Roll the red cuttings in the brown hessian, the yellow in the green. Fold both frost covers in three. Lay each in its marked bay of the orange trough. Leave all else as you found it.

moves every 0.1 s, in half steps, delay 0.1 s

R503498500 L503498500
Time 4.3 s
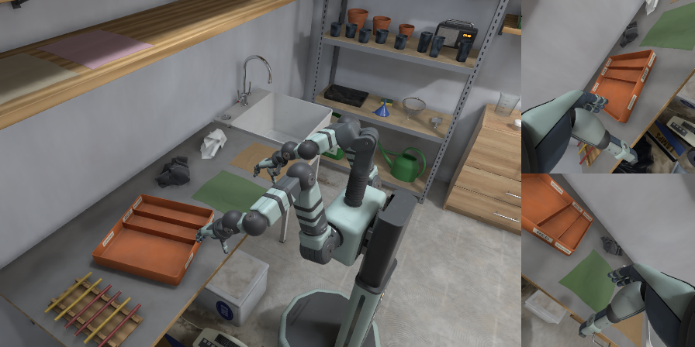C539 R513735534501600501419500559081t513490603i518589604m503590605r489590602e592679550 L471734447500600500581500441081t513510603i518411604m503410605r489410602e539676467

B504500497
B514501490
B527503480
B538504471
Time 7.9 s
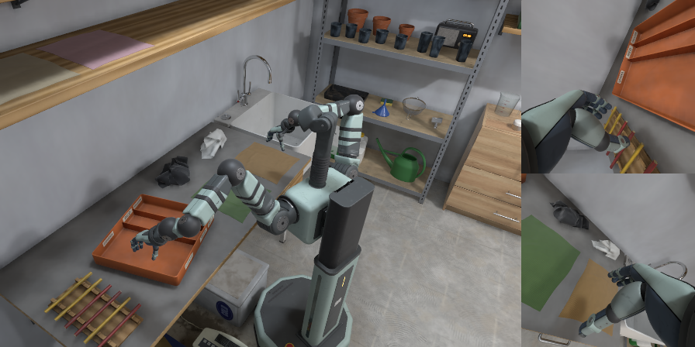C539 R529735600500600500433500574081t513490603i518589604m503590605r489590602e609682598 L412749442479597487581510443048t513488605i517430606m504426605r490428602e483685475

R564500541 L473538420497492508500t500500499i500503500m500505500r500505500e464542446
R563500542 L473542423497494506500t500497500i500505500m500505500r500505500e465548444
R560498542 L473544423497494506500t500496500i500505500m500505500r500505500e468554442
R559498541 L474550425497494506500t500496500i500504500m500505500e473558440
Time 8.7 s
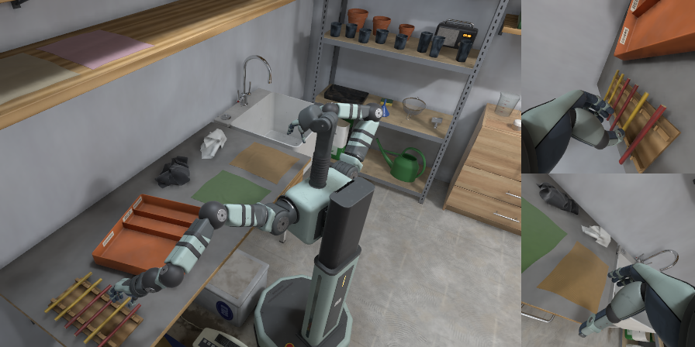C539 R552735615500600500433500574081t513490603i518589604m503590605r489590602e631694605 L400769412474595482585514449026t513477603i517441604m504436604r490437602e472706453

R508500506 L499510490t499508502i500496501m500501501
hold
hold
hold
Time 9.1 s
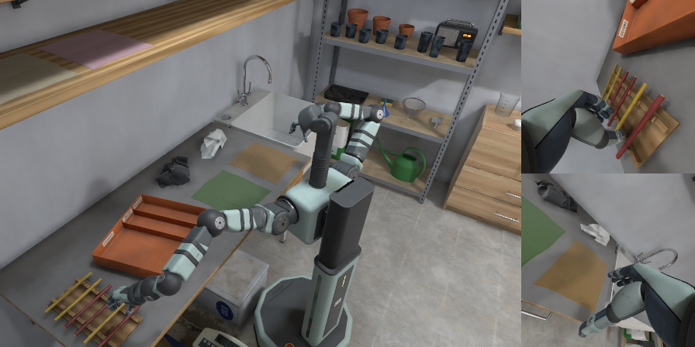C539 R553735617500600500433501574081t513490603i518589604m503590605r489590602e633696606 L399772410473595482585515450032t512483605i517438605m504438605r490437602e470712450

hold
hold
L504496501
hold
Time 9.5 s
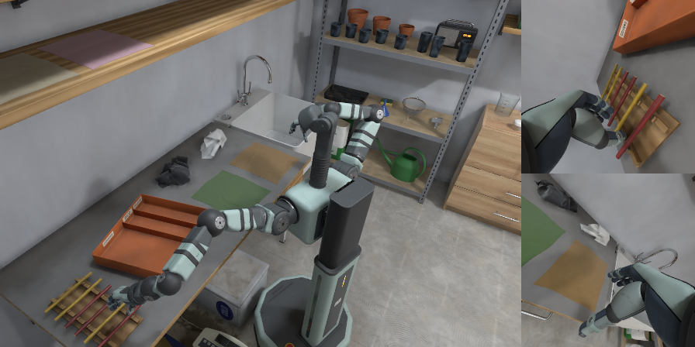C539 R553735617501600500433501574081t513490603i518589604m503590605r489590602e633696606 L399772410473595482585515450033t512484605i517438605m504438605r490437602e470712450

hold
hold
hold
L501508496t500499500i500501500m500501500r500502500
L499518493t500498500i500502500m500502500
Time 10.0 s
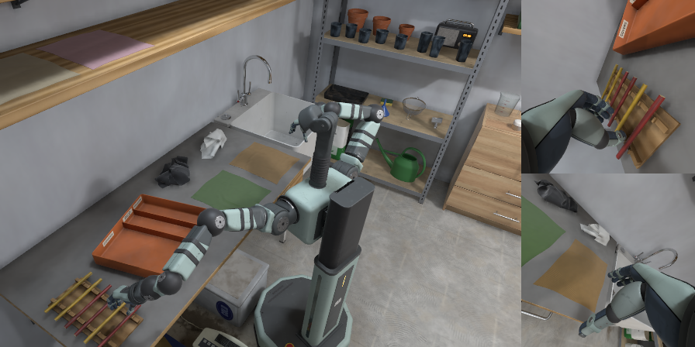C539 R553735617501600500433501574081t513490603i518589604m503590605r489590602e633696606 L400772410473594482585515450033t512484605i517438605m504438605r490437602e470711450

L495530489t501494499r500502500
L492538486t500498500e487540487
L492542486i500501500m500501500r500501500e485546487
L493542487e487546487
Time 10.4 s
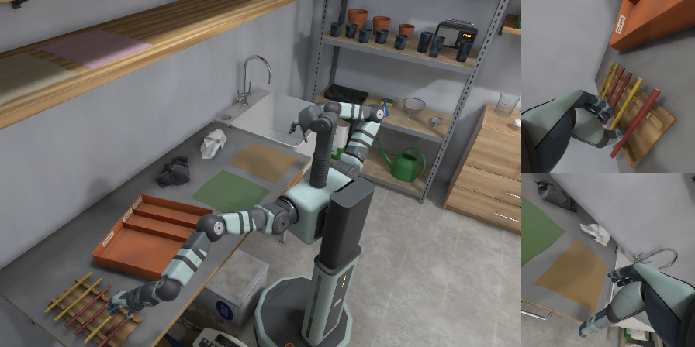C539 R553735617500600500433501574081t513490603i518589604m503590605r489590602e633696606 L398778408473595482585515450028t513480604i517440605m504440605r490439602e469717447

L495540489e490546487
R504500499 L493540490e495544486
L493532493e497536489
L494522494e497528491
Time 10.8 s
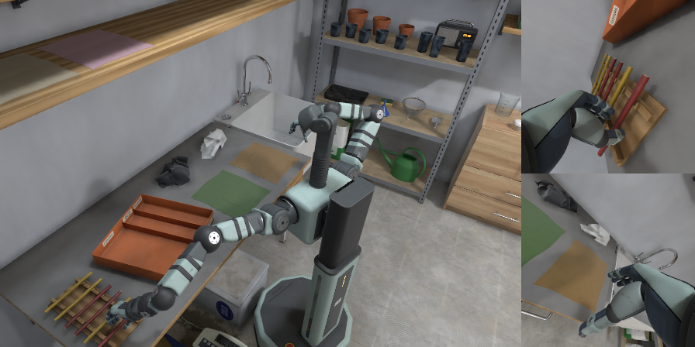C539 R553735617500600500433501574081t513490603i518589604m503590605r489590602e633696606 L396789405473595482585515450028t512481605i517440605m504440605r490440602e467728444

L497510497
hold
hold
hold
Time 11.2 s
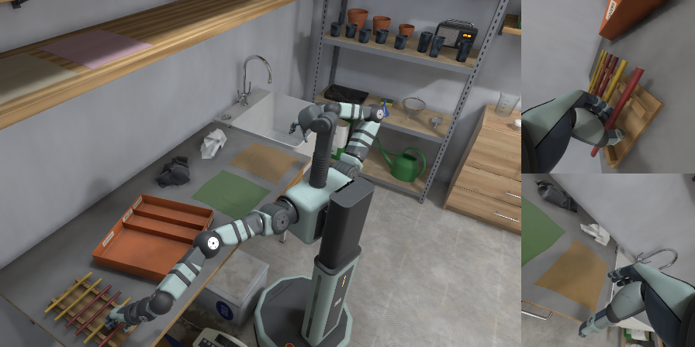C539 R553735617500600500433501574081t513490603i518589604m503590605r489590602e633696606 L395791405473594482585515450028t512481605i517440605m504440605r490440602e467730443

L504498501t500498500i500502500m500502500r500502500
L504498501501498501500t500494500i500505500m500505500r500505500
Li500505500m500505500
L503498500500500500500t500495500i500505500m500505500r500505500
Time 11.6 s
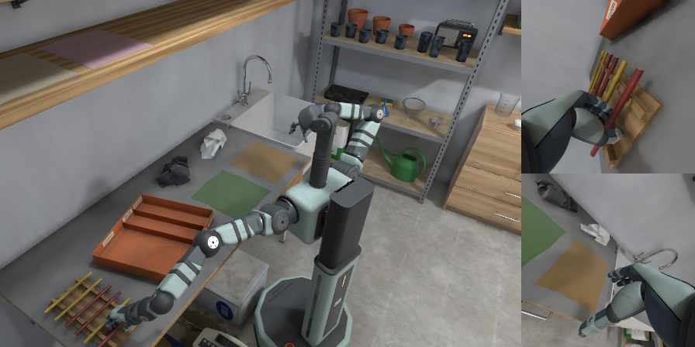C539 R553735617501600500433501574081t513490603i518589604m503590605r489590602e633696606 L395791405473594482586515451022t513478605i517443605m504443605r490443602e466730444

L503498500t500495500i500505500m500505500r500505500
Lt500495500i500505500m500506500r500505500
Lt500495500i500506500m500506500r500505500
Lt500495500i500506500m500506500r500505500
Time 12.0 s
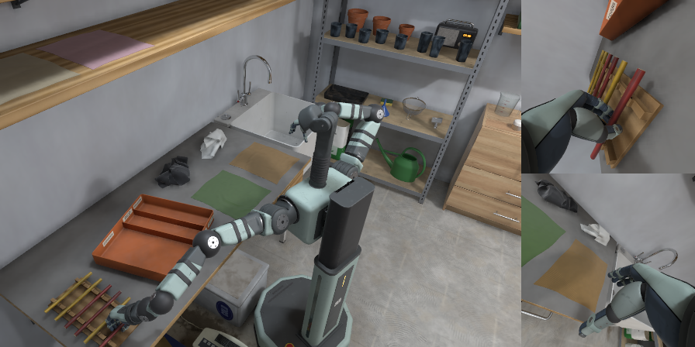C539 R553735617501600500433501574081t513490603i518589604m503590605r489590602e633696606 L395791405473595482586515450011t513472605i517449606m504449606r490448602e466730444

Lt500499500i500506500m500501500r500505500
Li500506500m500500499r500501500
L503496500t500494498i500503499m500503498r500501499
L504488499t501488496i500504497m500505498r500502499
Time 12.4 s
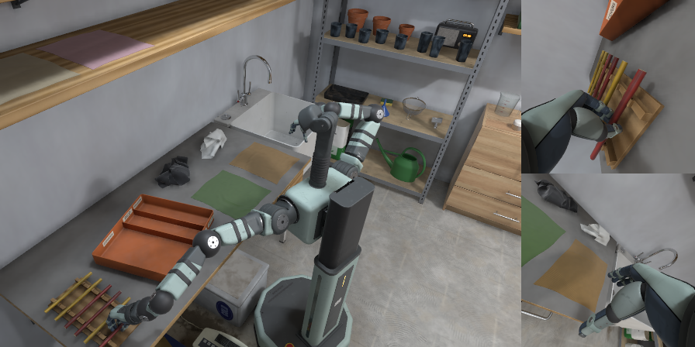C539 R553735617501600500433501574081t513490603i518589604m503590605r489590602e633696606 L395791405473594482585515450008t513472605i518453607m504451606r490451603e466730444

L504478499t501485495i499507496m500505498
L504464501m500504499r500501500
L504454504m500504499r500501500
L508440514r500501500
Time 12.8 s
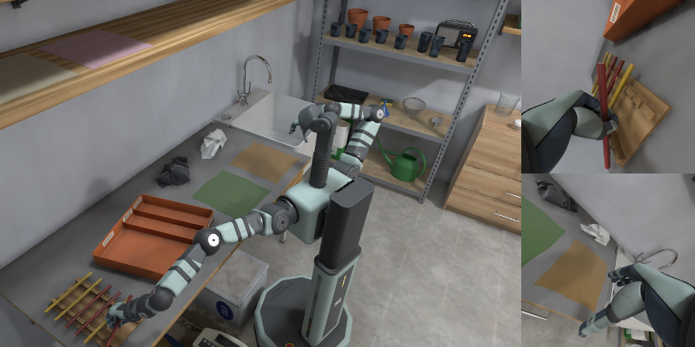C539 R553735616501600500433501574081t513490603i518589604m503590605r489590602e633696606 L395786405473594482585515450000t513463603i517456605m504455604r490453602e467728444

L515430524
L522430537t500503502i501501501m500501501r500502500
L526436547t500501502i501503501m500502501r500504500
L530450563e495436575
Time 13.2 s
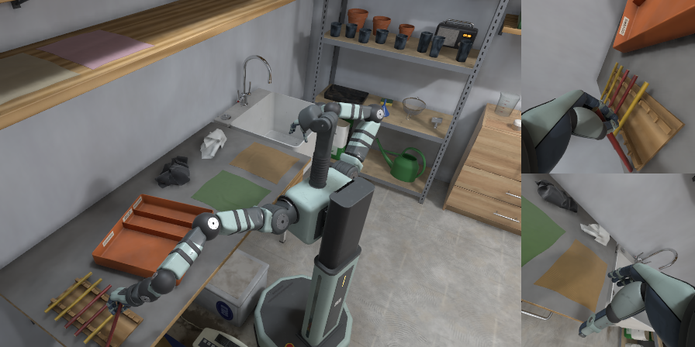C539 R553735617501600500433501574081t513490603i518589604m503590605r489590602e633696606 L399770412473594482586515450000t512465604i518456606m503457605r490455602e465714454

L534466578501498501500t501499500m500501500e494438589
L534476590501496501500t501493498i499505498m500503499
L531480595500496500500t501488496i499508497m500504498
L530484597499496499500t501488495
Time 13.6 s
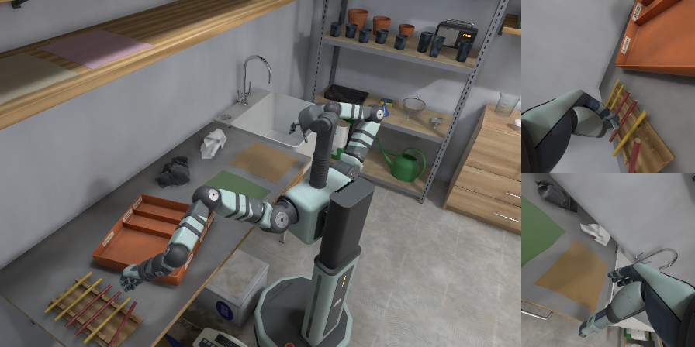C539 R553735617501600500433501574081t513490603i518589604m503590605r489590602e633696606 L406764430472594481586516452000t512464604i518458605m503459605r490457602e464703476

L528486598501496499500
L528488595501494499500t502491496
L528490595500494500500t502490497
L527492597500494500500
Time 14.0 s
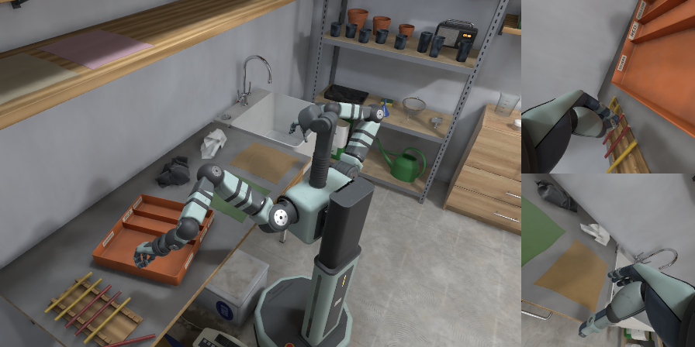C539 R553735617501600500433501574081t513490603i518589604m503590605r489590602e633696606 L410762449474594480588515455000t512463604i518458606m503459605r490457602e465699493

L525492598501494499500t501493498i499505498m500502499e525508606
L527492597501494499500t501498499i499503499m500501500e532514605
L527494597t501499499i500502499e542518604
L528496595501496501500e551524604
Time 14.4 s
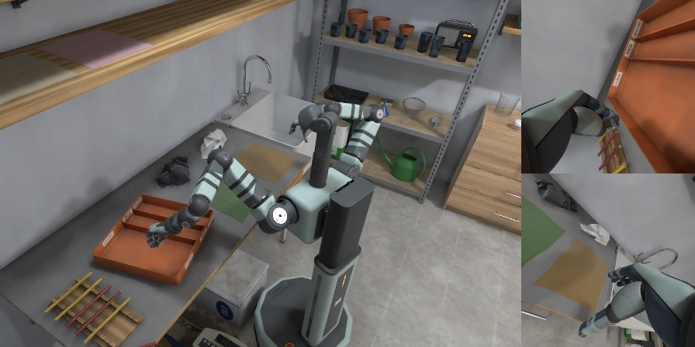C539 R553735617501600500433501574081t513490603i518589604m503590605r489590602e633696606 L416760470475594479590515459000t512464604i518457606m503459605r490457602e471700517

L530498594501494501500t501497499i500503499
L531498595501494499500t501496498
L533500594501494499500t500496499
L531500587500494500500e577550582
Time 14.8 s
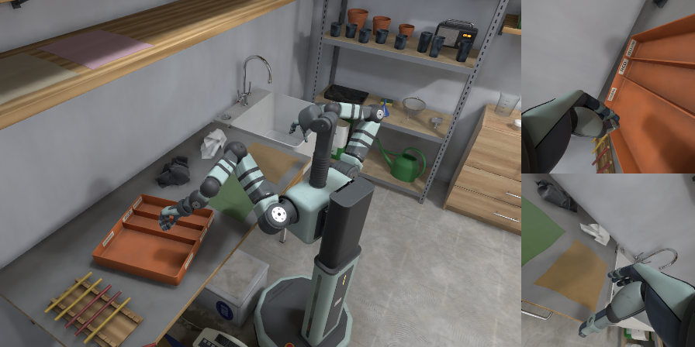C539 R553735617501600500433501574081t513490603i518589604m503590605r489590602e633696606 L422760491476594478592515463000t512464604i519457606m503459605r490457602e484706539

L520500555
Lt501496499
R499498496501500501500 L500502497501500499500i499503499
Lt501496499
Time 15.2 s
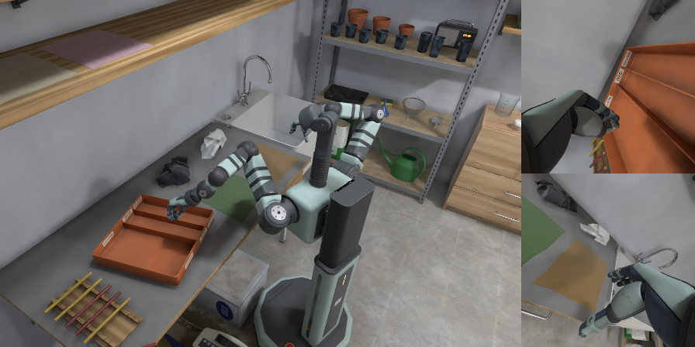C539 R554735617500600500433500574081t513490603i518589604m503590605r489590602e633696606 L425760501476594477593515465000t512464604i518457606m503459605r490457602e495713550

hold
L501498499t501497499
Li500503499m500500499
hold
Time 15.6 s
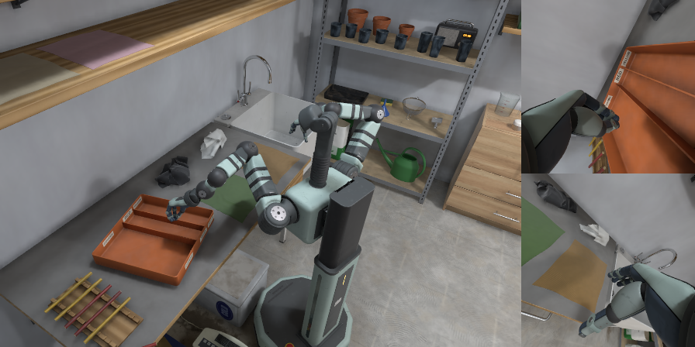C539 R553735617500600500433500574081t513490603i518589604m503590605r489590602e633696606 L425760501476594477593515465000t512464604i518457606m503459605r490457602e495713550

hold
Lt501496499m501501500
B500501502
B499503514
B498507532
Lt500497499 B498509545
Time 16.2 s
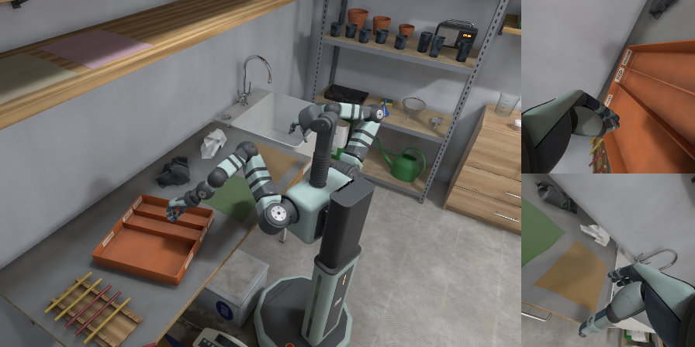C539 R552735617500600500432500573081t513490603i518589604m503590605r489590602e632696606 L426760499476594477593515467000t512464604i518457606m504458605r490457602e494713548

B498510547
B498508538
B498505521
hold
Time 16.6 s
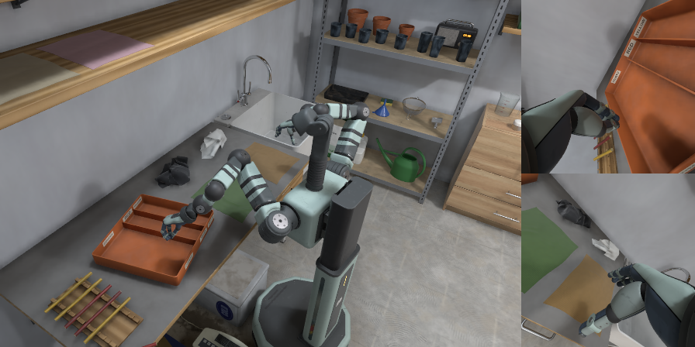C539 R536735609500600500423500563081t513490603i518589604m503590605r489590602e617696609 L426760476480595474597515479000t512464604i518457606m504458605r490457602e488713534

hold
hold
hold
hold
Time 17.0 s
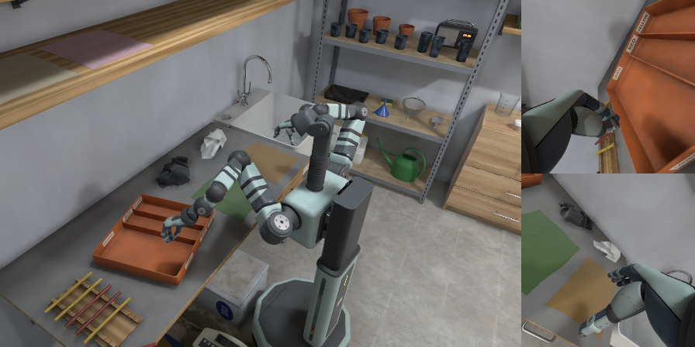C539 R536735609500600500422500563081t513490603i518589604m503590605r489590602e616696609 L427760475480594474597515480000t512464604i518457606m504458605r490457602e488713533

hold
hold
hold
hold
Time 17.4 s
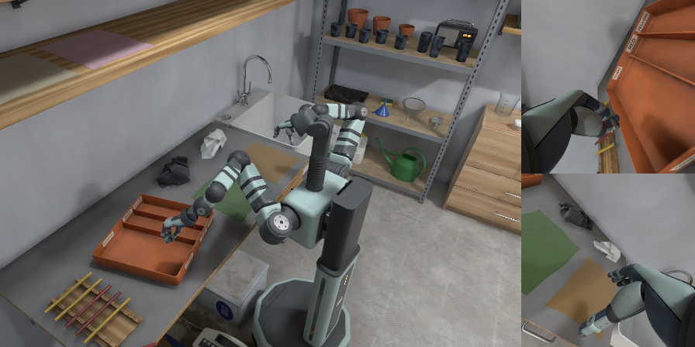C539 R535735608500600500422500563081t513490603i518589604m503590605r489590602e616696609 L426760474480594474597515480000t512464604i518457606m504458605r490457602e488713533

hold
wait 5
Lt500502500i500495501m500502499r500501500
Lt499517503i500481503m501509487r501507493
Lt499527503i496464501m501510470r503514476
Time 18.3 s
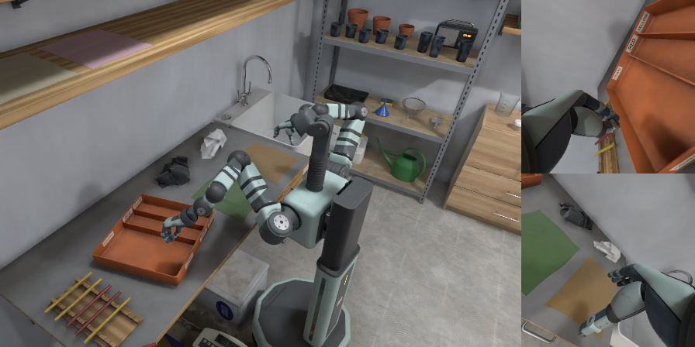C539 R535735608500600500422500563081t513490603i518589604m503590605r489590602e616696609 L426760474480594474597515480000t512468605i519452607m504461603r490460601e488713533

Lt499534500i497464499m501504463r502510462
Lt501531497i496473496m501497471r501502464
Lt501523496i496485496m500495486
Lt501513497i497492497
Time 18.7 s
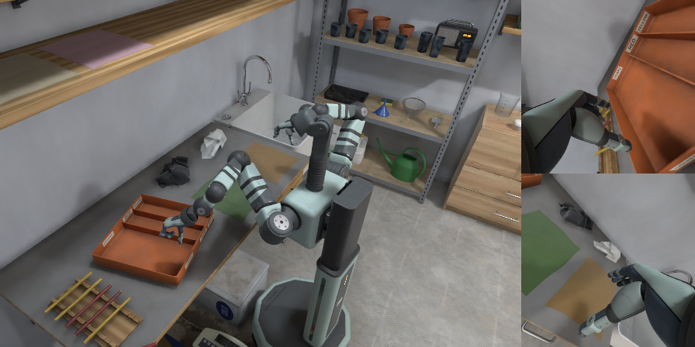C539 R535735608500600500422500563081t513490603i518589604m503590605r489590602e616696609 L426760474480594474597515480053t512505605i514414605m505465564r492468559e488713533

Lm500499498r500499497
Lt501501500i499500500m500499499r500498498
L497500491501496499500r500499498
L492500486503492500500t500498501i500501501e499494496
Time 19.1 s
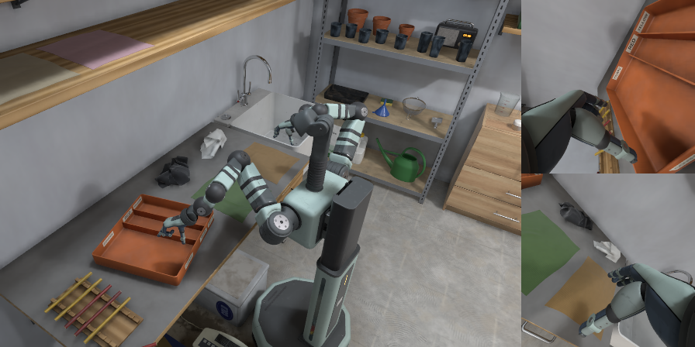C539 R535735608500600500422500563081t513490603i518589604m503590605r489590602e616696609 L426760474480594474597515480059t513510603i512413605m505463562r492467556e488713533

L488500479504488499500i501502501e500486492
L485498473504484499500t500493502i501507502m500500499r500500499e499484490
L483498471506480500500t500497501i500503501m500500501r499500500e493492490
L481498471507480499500t500495500i500504499m500500501e485502493
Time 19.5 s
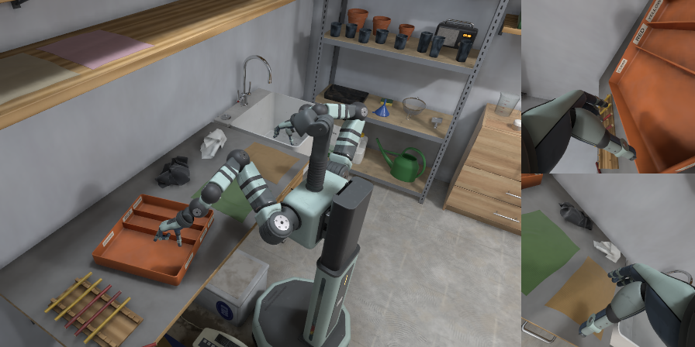C539 R535735608500600500422500563081t513490603i518589604m503590605r489590602e616696609 L423760469484596475599515493052t513505605i513418606m505463562r492466555e487710530

L481500469507478499500t500497499m500500501r500500501
L481500466506478500500t500497498i500502497
L482500467506478500500t500497495i500503494
L482498467507476499500t500496497i500502499
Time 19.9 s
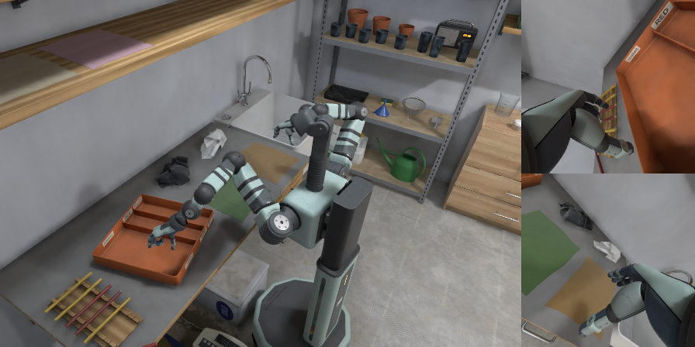C539 R535735608500600500422500563081t513490603i518589604m503590605r489590602e616696609 L419760463488597477599514508047t513501604i513421604m505463563r492467556e483711528

L481498466507474499500t500494501i500505501m500500498r500500498
L479500464507474499500t500499498i500501497m500500499r500500499
L478500460506472500500t500497494i500503494
L478498457506470500500t500497491i500502492m500500501r500500501
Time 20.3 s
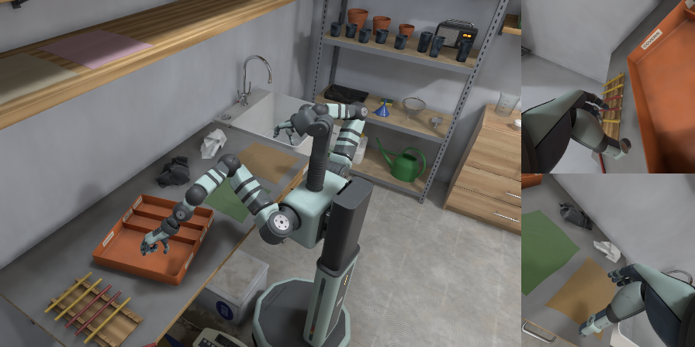C539 R535735608500600500422500563081t513490603i518589604m503590605r489590602e616696609 L414760455494598481595512530039t513496600i513426600m505463562r492466555e477712524

L478498457506468500500t499497493i499503494
L478500457507468502500t500497494i500504494e473512478
L481500457507468502500t500496496i500504496e472512477
L481498457506468503500t500496497i500504498
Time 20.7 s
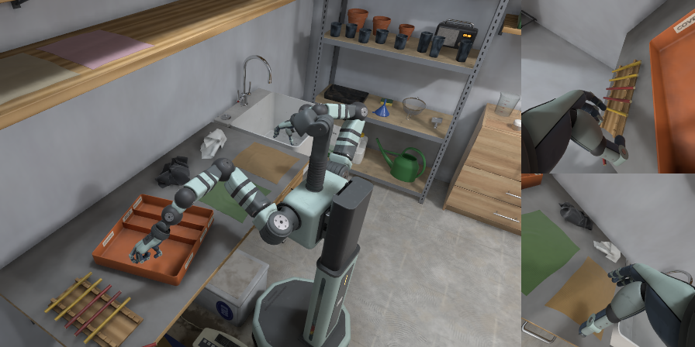C539 R535735608500600500422500563081t513490603i518589604m503590605r489590602e616696609 L410760447497599484586511550033t513493593i513430593m505463563r492466556e473713520

L482498459503468503500t500495499i500504500
L485502459503468503500t500496499i500505500
L489504457504468501500t500498500i500502500
L495504455504466501500t500496500i500504499m500500498r500500498
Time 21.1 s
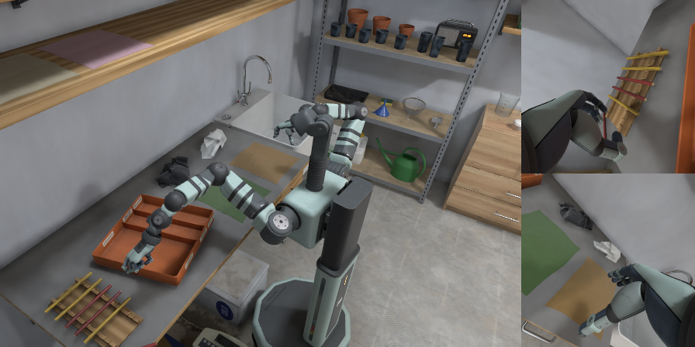C539 R535735608500600500422500563081t513490603i518589604m503590605r489590602e616696610 L406760438499599487571510570026t513487590i513435592m505463563r492466556e468714515

L501506455503466503500t500498500i500502500m500501500r500499500
L504510455501468504500t501500500m500501500r500499500
L506512455501468504500t501498499i501503499m500500499r500500499
L508512453503468503500t500499500i500502500m500499500r500500501
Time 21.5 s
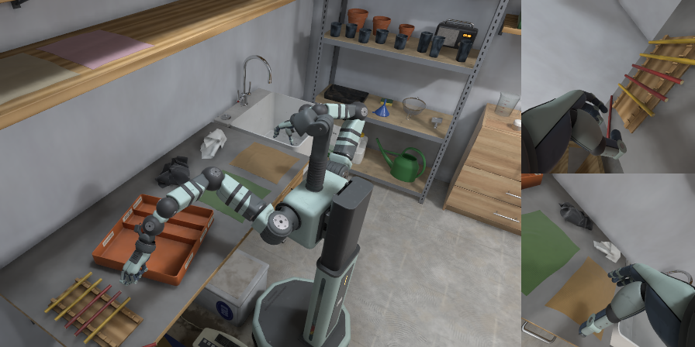C539 R535735608500600500422500563081t513490603i518589604m503590605r489590602e616696610 L406763427500599489548509587022t514485590i514438591m505464562r492466555e463715507

L509516452501466501500t499500500i500501500
L511518451501466501500t500498500i500503500m500500499r499500500
L511518448503468503500t501500500i500501500m500500501r500501500e481514460
L511520448503468503500t501497500
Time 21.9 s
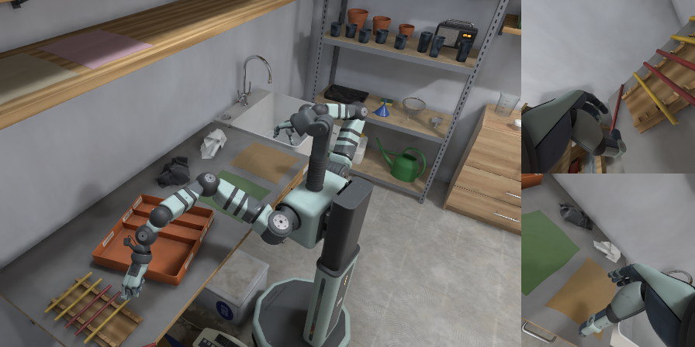C539 R535735608500600500422500563081t513490603i518589604m503590605r489590602e616696609 L407767417501600491525508597019t513483590i514440591m505463561r491466555e459717499

L508522448501468501500i500502500m500500501r501500500
L506522446503468503500t500499500i500501500
L505524445503466503500
L502526445503466503500t500497499i500503499m500500499r500500499
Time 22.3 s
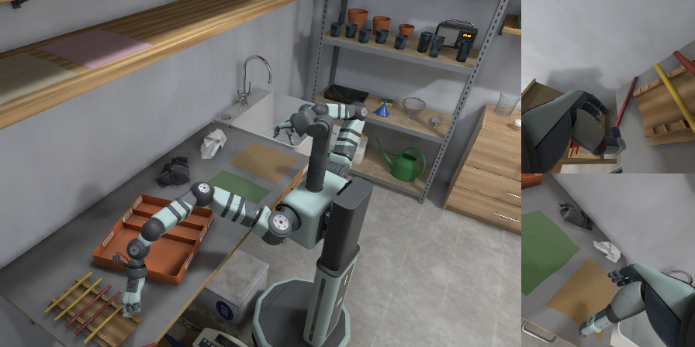C539 R535735608500600500422500563081t513490603i518589604m503590605r489590602e616696609 L408771407501600494503506600017t514482590i514441591m505463562r492466555e457718490

L498528441503468503500t500499500i500500501m500501500r499500500
L492532438503468503500i500501500m500501500
L488542436504470501500t500497500i500503500m500500499r500500499
L485548439506474500500t500499500i500499500m500499500r500500501
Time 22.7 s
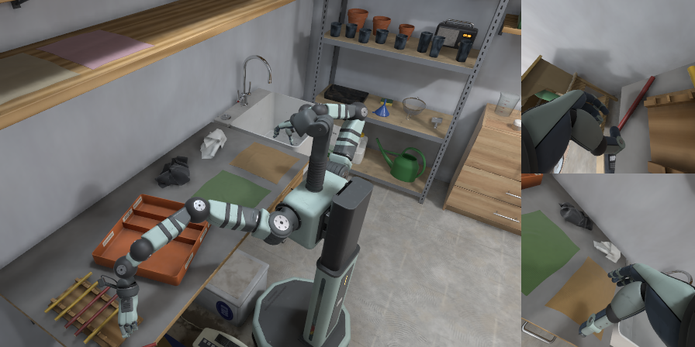C539 R535735608500600500422500563081t513490603i518589604m503590605r489590602e616696609 L407778394501600496478504598015t514481590i514442591m505464562r491466555e455721473

L487542449504480501500i500499500
L489530463503484503500m500500501r500500501
L496514482
L500502494501498501500
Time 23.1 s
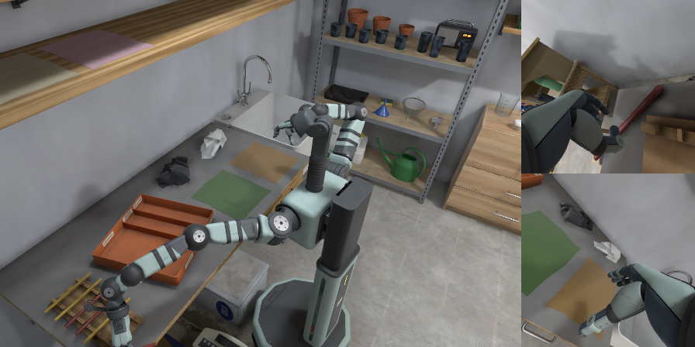C539 R535735608500600500422500563081t513490603i518589604m503590605r489590602e616696609 L404787384500600500464500593014t514479590i514442591m505463562r492466556e457731451

hold
hold
hold
L506502500
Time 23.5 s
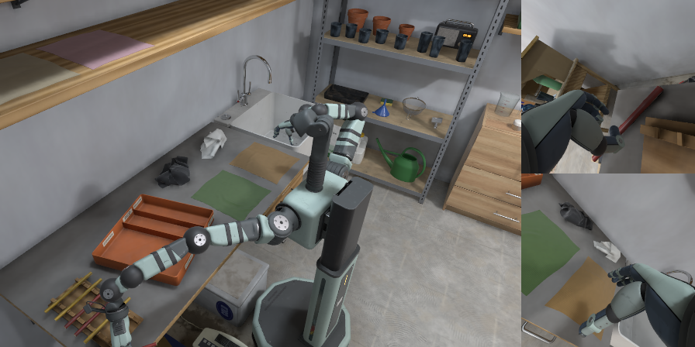C539 R535735608500600500422500563081t513490603i518589604m503590605r489590602e616697609 L404787384500600500464500593014t514479590i514442591m505463562r492466556e457732449

L508506503i500501500
L508506503t500498500i500502500
L507506504499502501500t500500501i500501500
L508508503t500499500
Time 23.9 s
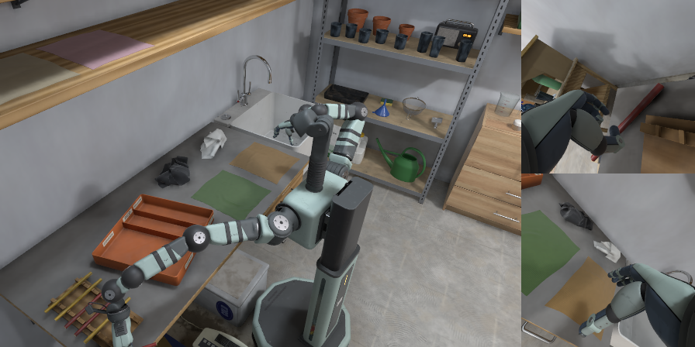C539 R535735608500600500422500563081t513490603i518589604m503590605r489590602e616696609 L405789384500600500464500593013t514479590i514443591m505464562r492466556e456731451

L508508503
L508508503500502500500
L507508502
L507508502
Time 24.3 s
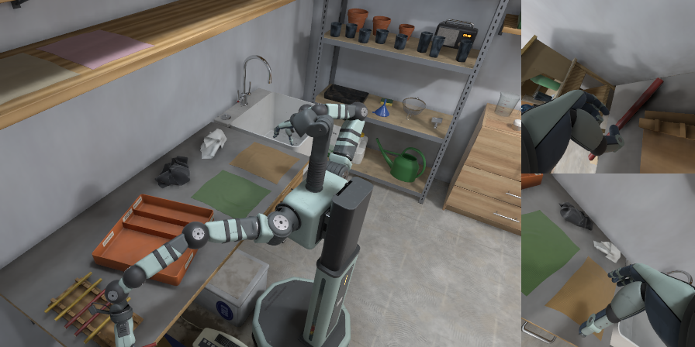C539 R535735608500600500422500563081t513490603i518589604m503590605r489590602e616696609 L406791385500600500465500594012t514478590i514443591m505464562r492466556e456731453

L507508502
L506508503
L504506501
L503506500
